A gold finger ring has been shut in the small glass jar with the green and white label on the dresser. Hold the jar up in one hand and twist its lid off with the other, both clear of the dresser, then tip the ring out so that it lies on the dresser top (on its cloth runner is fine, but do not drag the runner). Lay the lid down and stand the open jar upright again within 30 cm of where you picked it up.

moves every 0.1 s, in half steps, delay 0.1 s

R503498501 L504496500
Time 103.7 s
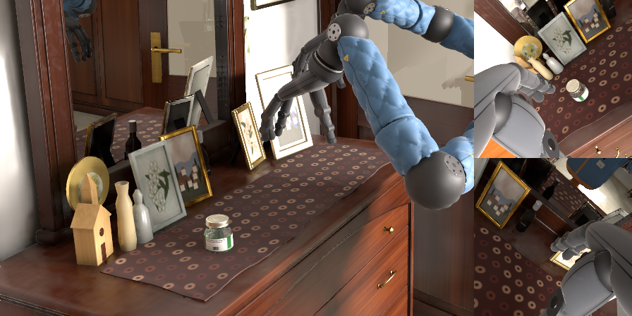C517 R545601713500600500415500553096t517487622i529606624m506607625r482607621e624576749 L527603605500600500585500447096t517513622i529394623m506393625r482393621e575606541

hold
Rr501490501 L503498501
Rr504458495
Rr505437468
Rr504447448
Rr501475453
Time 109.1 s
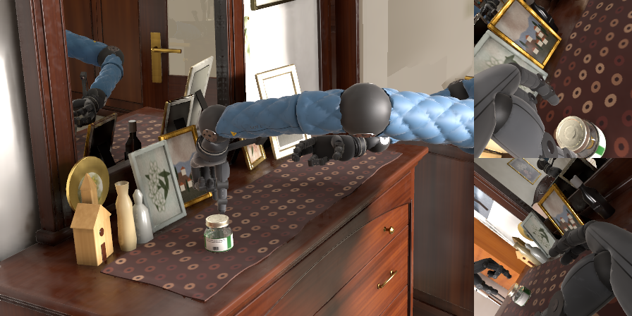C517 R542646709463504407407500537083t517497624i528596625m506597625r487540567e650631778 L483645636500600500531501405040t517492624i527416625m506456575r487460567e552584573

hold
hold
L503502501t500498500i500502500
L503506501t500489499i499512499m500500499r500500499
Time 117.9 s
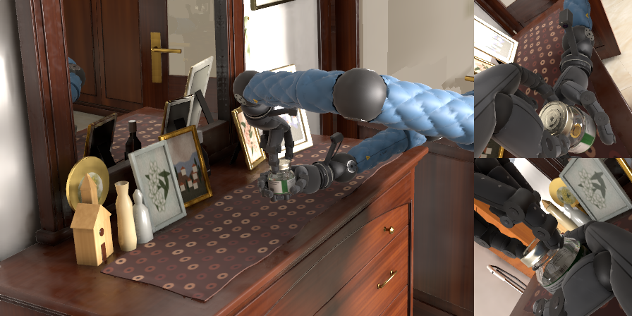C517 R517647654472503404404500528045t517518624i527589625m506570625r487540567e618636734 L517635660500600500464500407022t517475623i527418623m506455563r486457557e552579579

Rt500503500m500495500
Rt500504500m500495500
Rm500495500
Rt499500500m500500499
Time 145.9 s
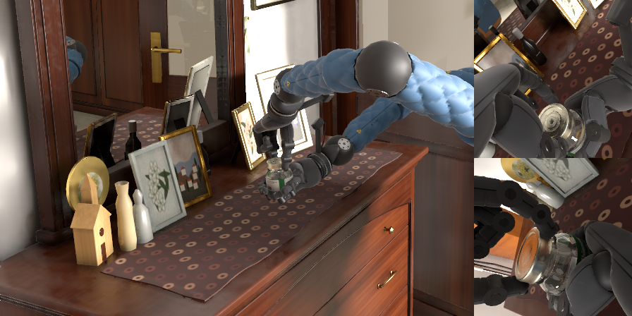C517 R516648655472504404413541527010t509535618i526574622m506547617r486543556e612615735 L517634663506600503550500414023t515478623i527421624m506456563r487458557e561567573

Rt500499499i500501500m500501500
R506496499t499500499i500501501m500502500 L503496501
Rt500497500i500503501m500505501 Lt512454478i495558469m500499500r500499500
Rt503487504i501510502m500523505r500499504
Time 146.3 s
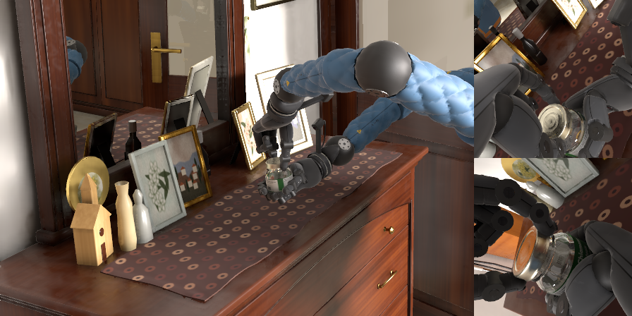C517 R516648655472504404413540527016t509531618i526578622m506549618r486543556e613615735 L517634662505600503550500414022t512477622i527421624m506456563r487458556e561567573

Rt507476505i502518502m500533506r500497506
Rt507473504i502522500m500537504r500498507
Rt504480502i502523497m500525502r500499506
Rr500500504
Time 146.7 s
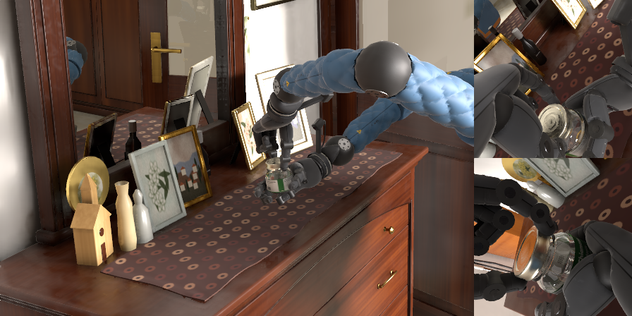C517 R516648654472504404412540527062t515510623i528597625m506581624r487540562e613616735 L517634662505600503550500413023t513477622i527421624m506455563r486457556e560567573

Ri501506497m500504500
Ri500498500r500500501 Lt513453477
Rt501500500i500496501r500500501
Ri500497501
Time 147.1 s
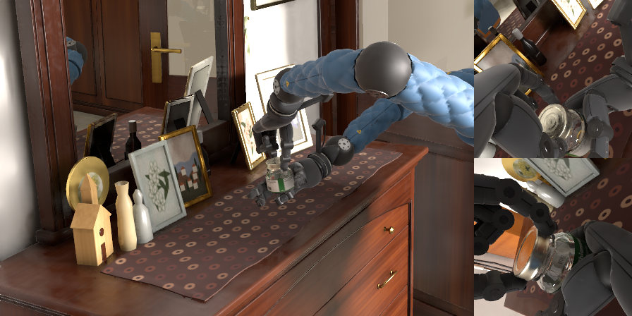C517 R516648654472504404412540527085t516500624i529608622m506593624r487540566e613616735 L517634662505600503550500413023t514477622i527421624m506455563r486457556e560567573

Ri500499500
Ri500500499
Ri500501499
hold
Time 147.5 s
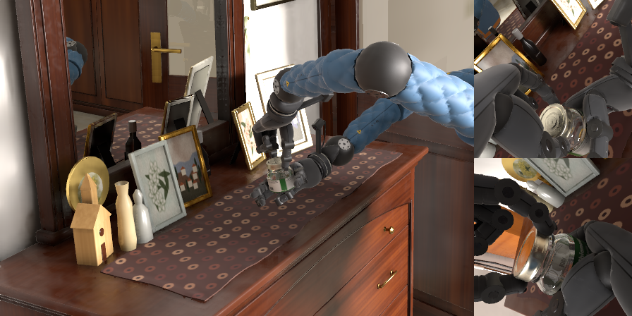C517 R516648654473504404412540527082t517500624i529603625m506594624r487540567e613616735 L517634662505600503550500413023t516478623i527421624m506455563r486457556e560567573

hold
hold
hold
hold
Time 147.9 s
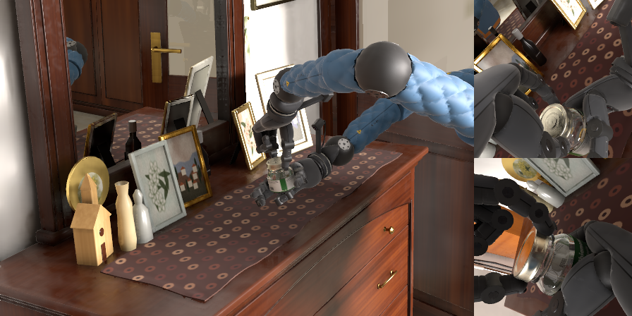C517 R516648654473503404412540526081t517500624i529602625m506594624r487540567e613616735 L517634662505600503550500413023t516478623i527421624m506455563r486457556e560567573

hold
Ri500504499
hold
hold
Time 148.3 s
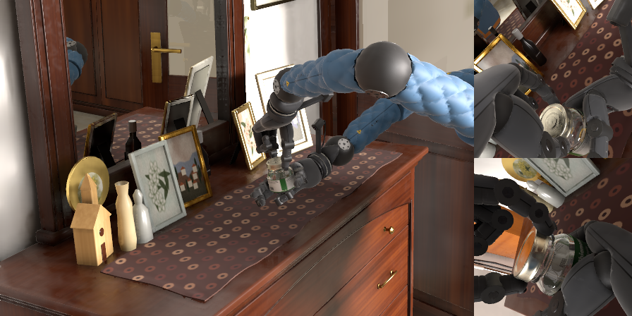C517 R516648654473503404412540526081t517500624i529602625m506594624r487540567e613616735 L517634662505600503550500413023t516478623i527421624m506455563r486457556e560567573

hold
hold
hold
Ri500499500
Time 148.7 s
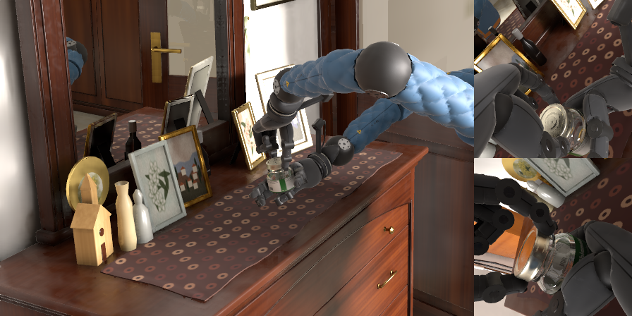C517 R516648654473504404412540527083t517500624i529605624m506594624r487540567e613616735 L517634662505600503550500413023t516478623i527421624m506455563r486457556e560567573

hold
hold
hold
hold
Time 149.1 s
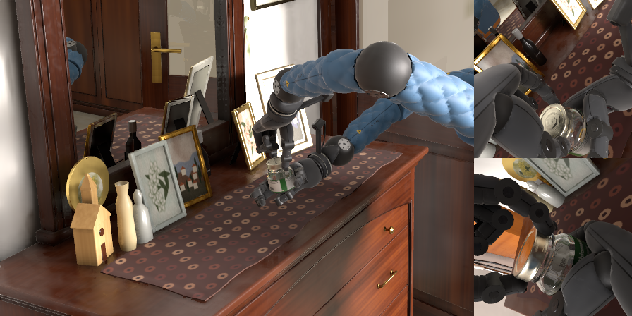C517 R516648654473504404412540527081t517500624i529601625m506594624r487540567e613616735 L517634662505600503550500413023t516478623i527421624m506455563r486457556e560567573

hold
hold
Ri500504499
hold
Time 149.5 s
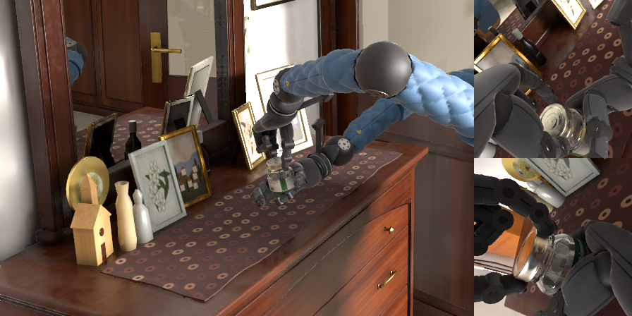C517 R516648654473503404412540526081t517500624i529601625m506594624r487540567e613616735 L517634662506600503550500413023t516478623i527421624m506455563r486457556e560567573

hold
Ri500502499
hold
hold
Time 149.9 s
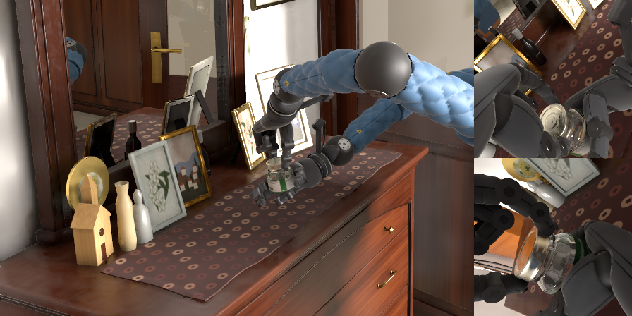C517 R516648654473504404412540527083t517500624i529605624m506594624r487540567e613616735 L517634662505600503550500413023t516478623i527421624m506455563r486457556e560567573

Ri500501500
hold
hold
hold
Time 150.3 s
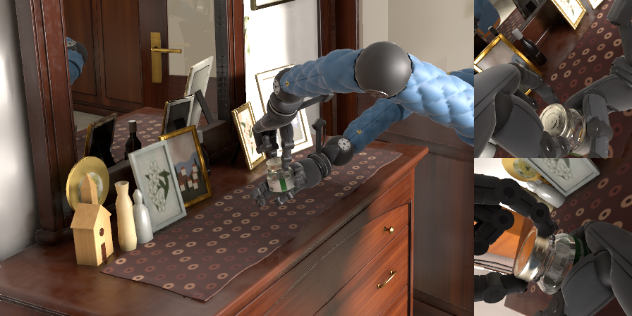C517 R516648654473503404412540526082t517500624i529604624m506594624r487540567e613616735 L517634662505600503550500413023t516477623i527421624m506455563r486457556e560567573

hold
Ri500499500
hold
Ri500499500
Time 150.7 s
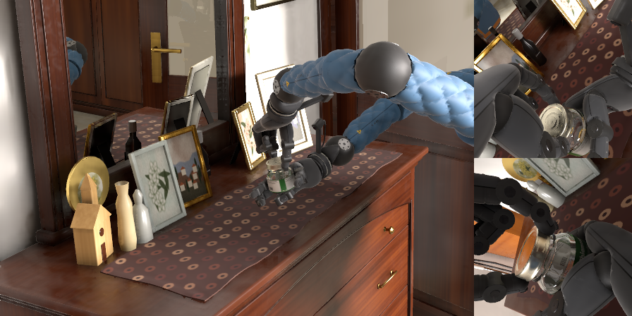C517 R516648654473504404412540527083t517500624i529604624m506594624r487540567e613616735 L517634662505600503550500413023t516477623i527421624m506455563r486457556e560567573

hold
Ri500499501
hold
R506496499501500506500 L503496501501506502500
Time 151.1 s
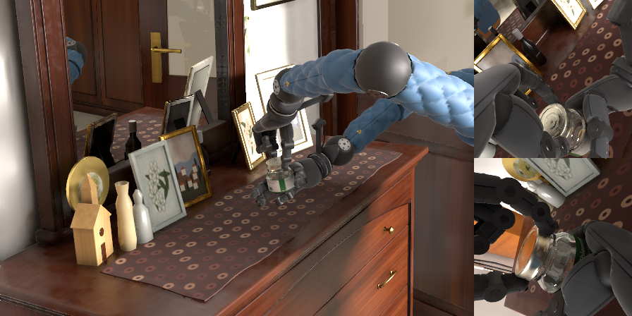C517 R516648654473504404412540527082t517500624i529604624m506594624r487540567e613616735 L517634662505600503550500413023t516477623i527421624m506455563r486457556e560567573

R505494497503498512500 L503496501501518502500
R504492500504498519500 L501498502499530503500
R504492502507498524500 L499498503499540503500
R502492503507498528500 L501496502500550504500
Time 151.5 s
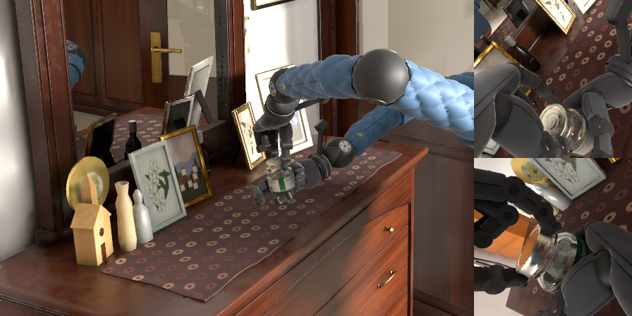C517 R516648654473503404409533526082t517500624i529604624m506594624r487540567e614620736 L517634662505600502538500408023t516477623i527421624m506455563r486457556e559571572

R500490504506500529500i500498500 L501496502500558504500
R501492506506502526500 L501498502500560504500
R504494507506500522500 L501498502500560504500
R504494507503500517500i500501500 L501496502499556503500
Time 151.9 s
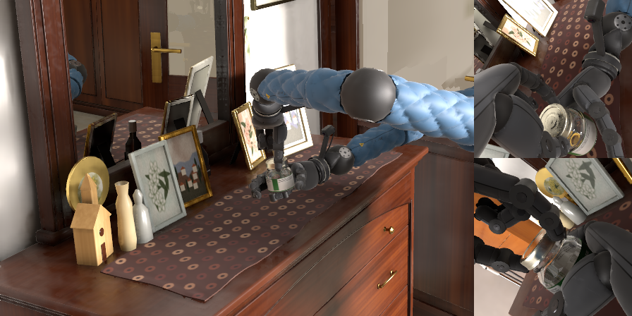C517 R516647655473503404404512527081t517500624i529601625m506594624r487540567e617635734 L516634663502600500498500400023t516477623i527421624m506455563r486457556e554579575

R503496505502502511500 L502496503499550503500
R505494501501500506500i500501500 L502496503501534502500
hold
hold
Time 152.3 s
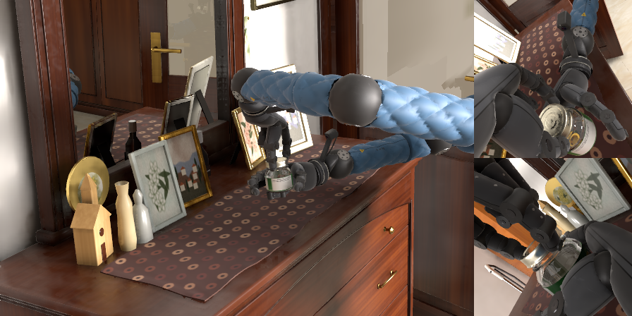C517 R515647656473503404404503527082t517500624i529603624m506594624r487540567e621645730 L516634663501600500463500407023t516477623i527421624m506455563r486457556e550582581

L504496500498500501500
hold
hold
hold
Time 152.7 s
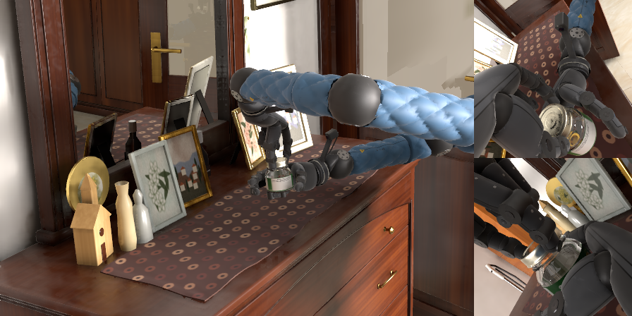C517 R515647656473503404404503527082t517500624i529603624m506594624r487540567e621645730 L516634663500600500462500407023t516477623i527421624m506455563r486457556e550582582

hold
hold
hold
R507494500492502498500t500505500i500496501m500497500
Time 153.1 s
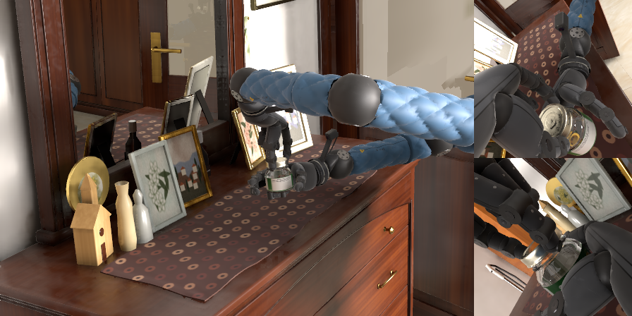C517 R515647656473503404404503527082t517500624i529603624m506594624r487540567e621645730 L516634663500600499462500407023t516477623i527420624m506455563r486457556e550582582

R508492502484502496500t501521501i499489503m500490500r500500498e505512492
Rt502538496i499480503m500481498r500500497e503510494
Rt504553486i498471502m500474495
Rt504544484i498474500m500479495r500500497 Lt511454477i496560468
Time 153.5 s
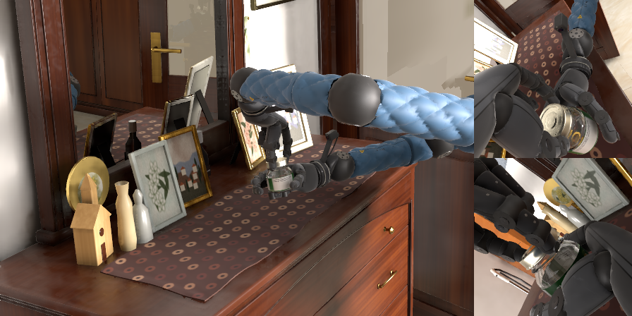C517 R516646656472497404404507527054t518518624i528593627m506584624r487540565e622647730 L516634663500600500462500407022t516476623i527420624m506455563r486457556e550582582

Rt506541479i498470495m500477492r500500497
Rt506536482i497466491m500485495
Rt507535483m500490497r500500497
Ri499481496
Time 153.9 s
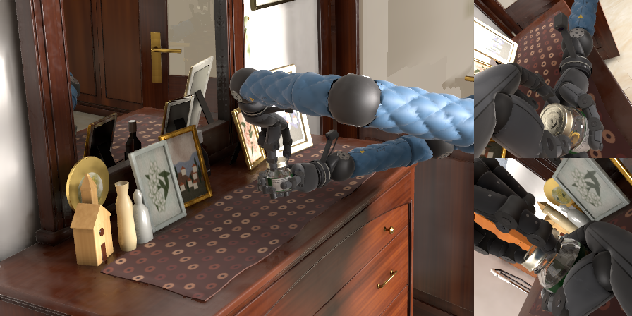C517 R516646656473497404404507527018t516533619i526576624m506561619r487540562e622647730 L516634663500600500462500407022t519476623i527420623m506455563r486457556e550582582

Rt508535482i499489499m500492497r500500497
Lt506464486i496549481
L504494502t502487497i498518497
Rt508536482i499486498r500501499 L502496503t500501500i500499500
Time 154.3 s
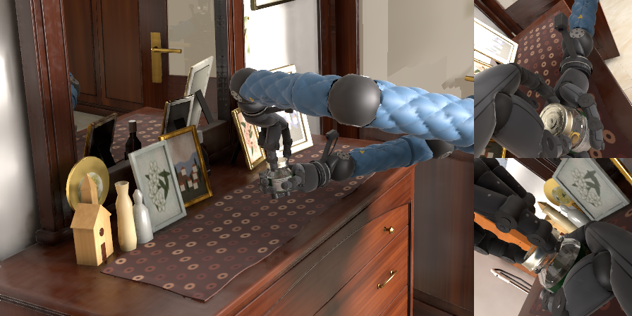C517 R516646656473497404404507527018t515532620i526573623m506560619r487541559e622647730 L516634663500600500462500407022t519476623i527420624m506455563r486457556e550582582

L500496504496500498500i500497500
L501496506494500494500t500500499i500497500
Rm500492496r500501499 L502496511493500492500t500501499i500498500
L502496511493500492500t500505499i501495500m500500502r500501502
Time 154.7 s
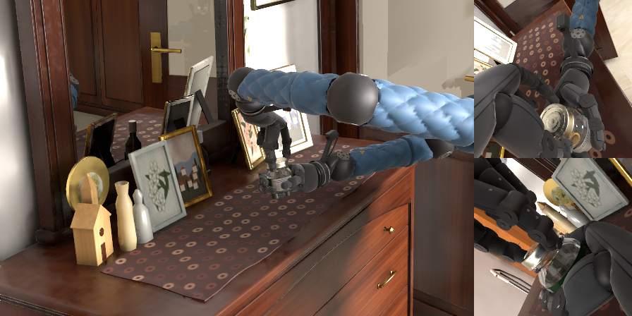C517 R516646656472497404404507527018t516532620i526573623m506560619r487541558e622647730 L516634664503600498462499407027t519480623i527418624m506455563r486457556e549582584

R505494497500500500500 L502496508495500496500t499513500i501493501m500501506r500501505
Lt498512501i500496501m500502507r500503507
Li500500501m500501507r500502507
Lt499501500i500503500m500500506r500501505
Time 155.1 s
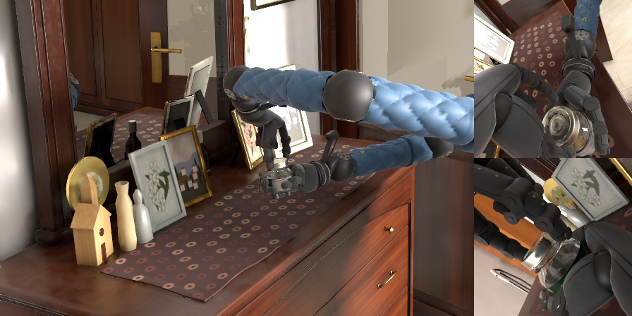C517 R516646656472496404404507527018t516532620i526573623m506559619r487542557e622647730 L515634665506600494462497407041t518491623i527411625m506456568r487459561e548581588

R504496502 Lt500496500i500503500r500500503
L504500500502500496500t500494500i500505500
L503502498503500494500t501479498i499520498m500500498r500500499
Rm500491495r500501500 L503500498502500496500t500497500i500505500m500500501r500500501
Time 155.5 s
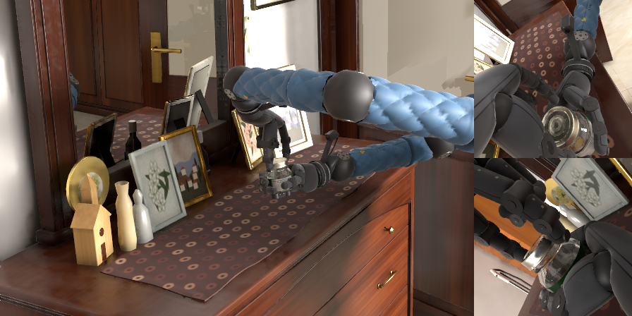C517 R516646656472497404404507527018t516532620i526573623m506559619r487542557e622647730 L516634665508600495462498407039t517491623i527415625m506456574r487460566e548582588

Lt500504500i500504500
Lt501488499i499515498m500500501r500499500
Lt503464491i497536488m500500497r500500497
Lt506446478i496549474
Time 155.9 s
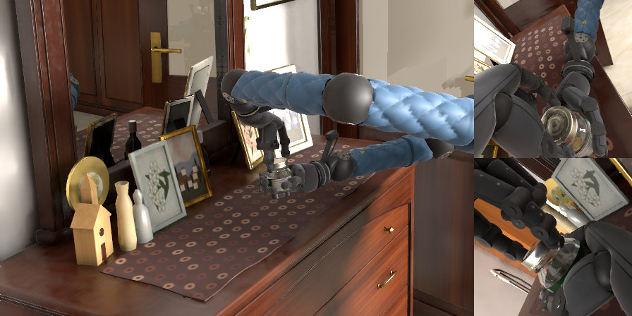C517 R516646656472496404404507527018t516532620i526573623m506559618r486543557e622647730 L516635665509599496462500407030t517487623i526424625m506457575r487460567e548582588

L502498499t506447477i496549473m500500497r500500497
Lt507445474i495551470m500500497r500500497
Lt508447475m500500497r500500497
Lt508449476i495554469m500500497r500500497
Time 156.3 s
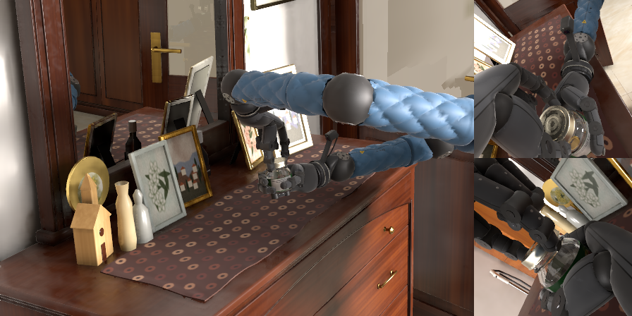C517 R515646657472496404404507528018t516532620i526573623m506559618r486543557e622647730 L516635665509599496463500407024t515481623i526424624m506456571r487459563e548582587

Lt509451477i495556469m500500497r500500497
L504496502500500500500
L504496502500492500500m500500497r500499498
L505496504498484501500
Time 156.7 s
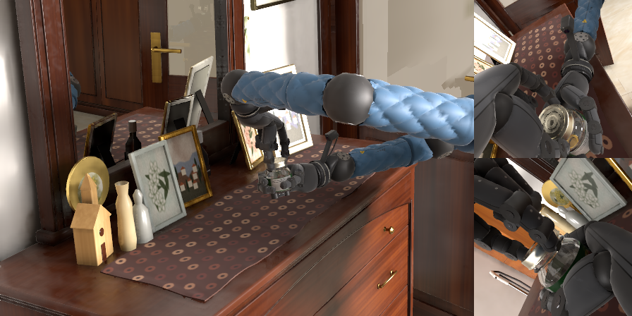C517 R515646657471496404404508528018t516532620i526573623m506559618r486543557e622647730 L515635665510599496464500407023t515479623i526423624m506456567r487460559e548582587

L504494502498480501500
Ri500486499m500490495 L504494502499478503500t511451477m500499498r500499499
L504496502499476503500
L502496503498476501500
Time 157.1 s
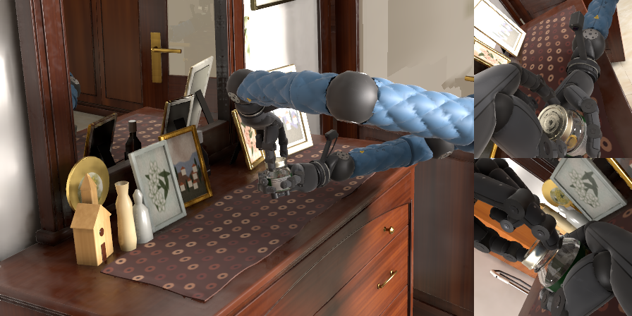C517 R516646657472496404404508528018t517532620i526574623m506559618r486543557e622647730 L516635665510599496477498403023t511479622i526423624m506456565r487458558e549581584

Rt507535483i500484498 L499496503498478501500t516452477r500499499
L499496503499480503500
L499496503499486503500
Lt519452477
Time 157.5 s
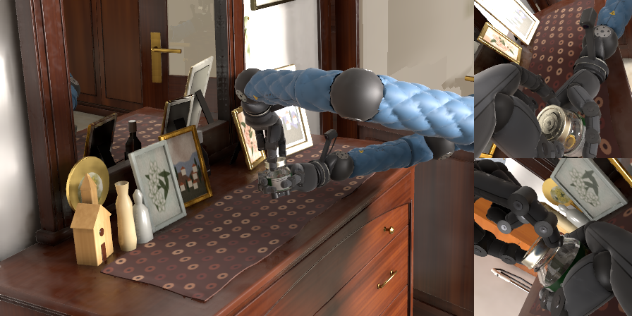C517 R516646657473496404404508526018t517532620i526574623m506559618r486543557e622647729 L516635665510599496491497400022t508478622i526423623m506455564r486457557e551579581

hold
hold
L492498502501492502500
L489498502499486503500
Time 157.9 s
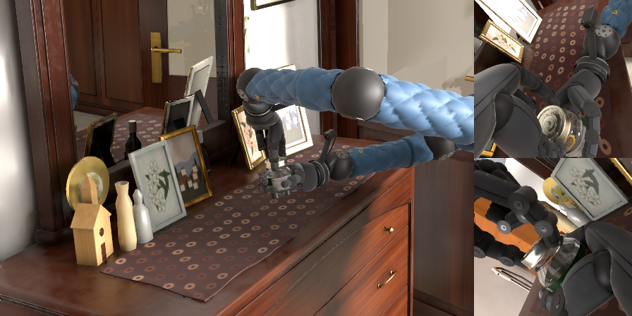C517 R516646657474496404404508525018t517532620i526574623m506558618r486543557e622648729 L517635665510599496492497400023t511479622i526424623m506455564r486457556e551579581

Ri500484498m500490494 L488498503499484503500t517451476
L487498501499482503500
L484498500498482504500t518451476i497554471
Rt504537481i499481497m500495499 L483500499498482504500t511450476i495554472
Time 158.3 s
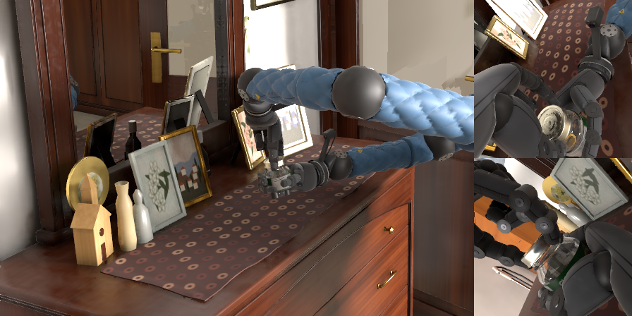C517 R516646657475495403403509524018t519532620i526576623m506558618r486543557e622648729 L516635665510599496498497400023t511479622i526423623m506455564r486457556e552578581

hold
L486500499499488503500
hold
hold
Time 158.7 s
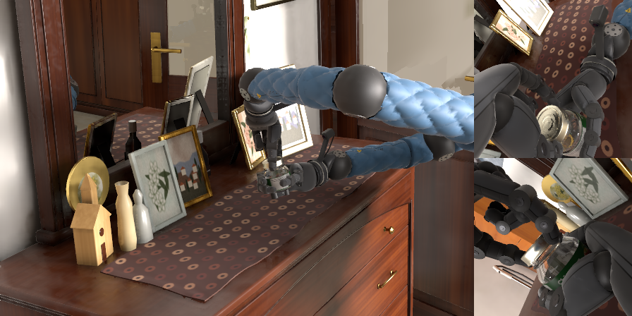C517 R515646658475495403403510524018t520533620i526575622m506559619r486543557e622648728 L516635665511599496503496400022t507477621i526423623m506455564r486457556e552578580

L483498499498486504500
L480498498498482501500
L477500497497480499500
L476500498497478499500
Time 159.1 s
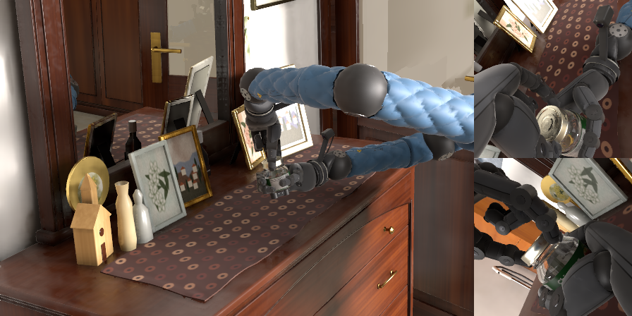C517 R515646658475495403404511524018t520533620i526576622m506559619r486543557e622647728 L515635665513599497507496400021t505477621i526423623m506455564r486457556e552577580

L476500498498478501500
L475500496498478501500
hold
hold
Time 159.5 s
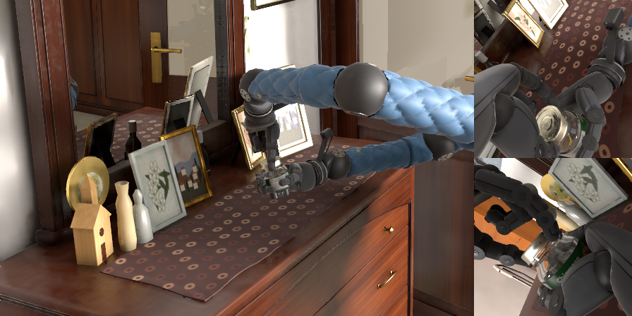C517 R515646658476494403403512523018t521533619i526578622m506559619r486543557e622648728 L515635665517598498516495401021t503477621i526424623m506455564r486457556e552577580

L486498499498492504500
hold
L490496499
L496496500499492505500
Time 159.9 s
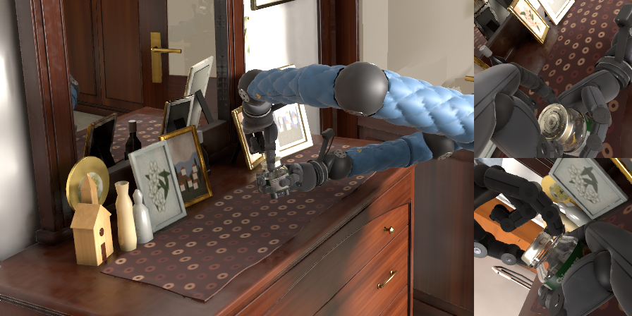C517 R515646657475495403404511525018t520534619i526577622m506559619r486543557e622647729 L513635665517599498520495402023t507478622i526422623m506455564r486457556e552577580

L502496503497490506500
L505494504497488506500
L506494506497484506500
L504494507496482505500
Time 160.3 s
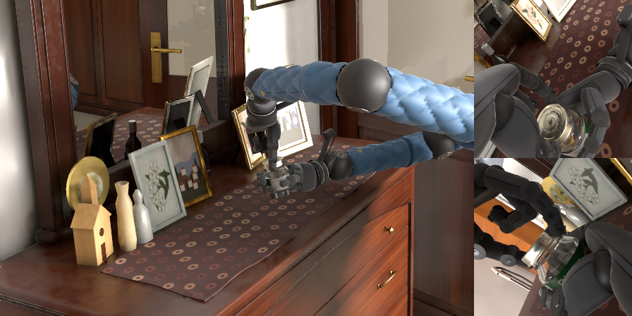C517 R516646657474495404404510525018t518533619i526576622m506559619r486543557e622647729 L515635665515599497524494403022t505477621i526423623m506455564r486457556e554575579

L502496508496480505500
L502496508496478505500
L501494506496480505500
L499494505498486504500t524452477
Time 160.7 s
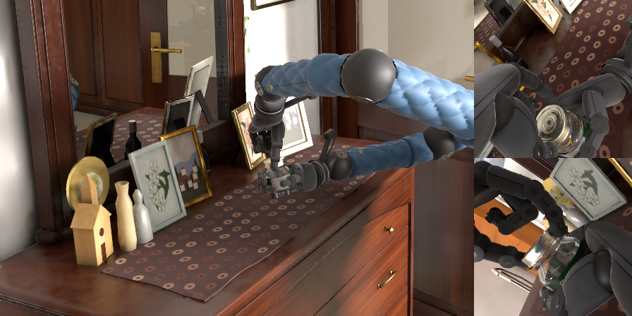C517 R516646658474495404404509526018t518533619i526576622m506559619r486543557e622648729 L516635666513599497534492406021t500476620i526423623m506455564r486457556e556570579

R506498490504504502500
R506498490
hold
Lt527452477
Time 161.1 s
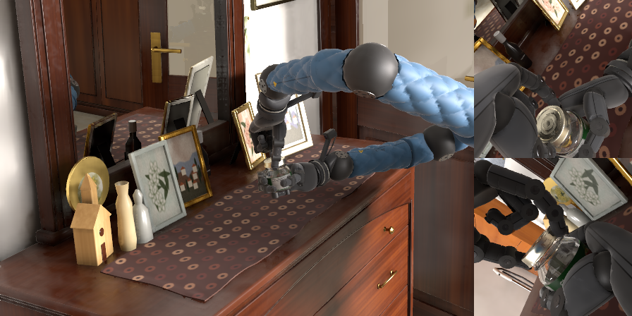C517 R516646658474495404404509525018t518533619i526576622m506559619r486543557e622648729 L516635666512599496539492408020t499476620i526424623m506455564r486457556e556569580

hold
L497494502500490500500
Rt506535482i498482498 L498496501501486502500
L500496500502484503500
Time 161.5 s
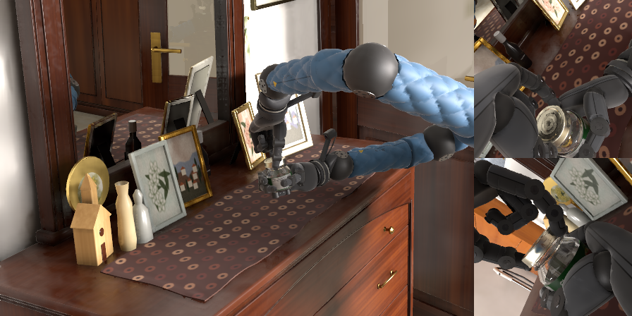C517 R516646658474495404404509525018t518533619i526576622m506559619r486543557e622648729 L517635666513599496540491409021t503477621i526424623m506455564r486457556e556568580

L500496500503482501500
L501496502503480501500
L499496503504480502500
L499496503504482502500
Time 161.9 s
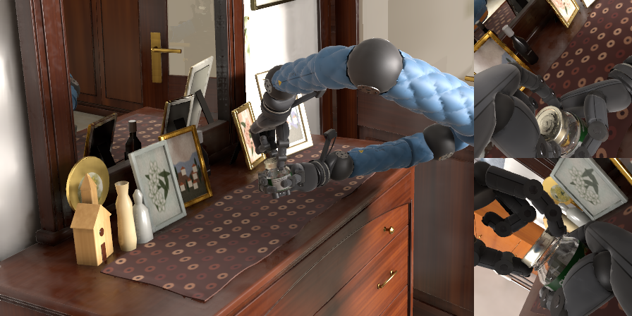C517 R516646657474495403404509525018t518533619i526576623m506559619r486543557e622648729 L517635666513599499549493413021t505478621i526425623m506455564r486457556e558566579

L498496501501486502500
Rt507536481m500494497 L498496501501490502500t523450475
L497496502501492502500
hold
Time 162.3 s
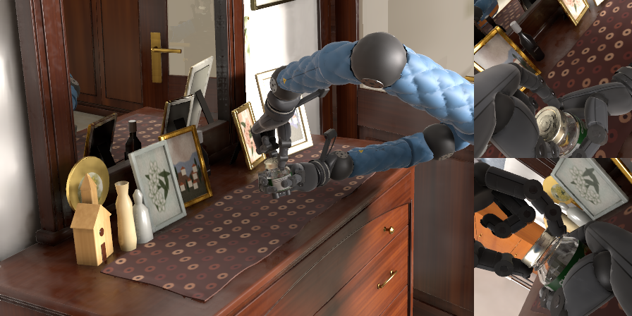C517 R516646657475496403404509525018t518533619i526576623m506559619r486543557e622648729 L518635666512599501555494416021t503477621i526425623m506455564r486457556e560564578

hold
Rt503534482i498479497m500496499 L505496501t503464478i498527480
L516492504t500473486i498518490m500500502r500501502e508484509
L514480504t498498500i501493505m500501507r500503506
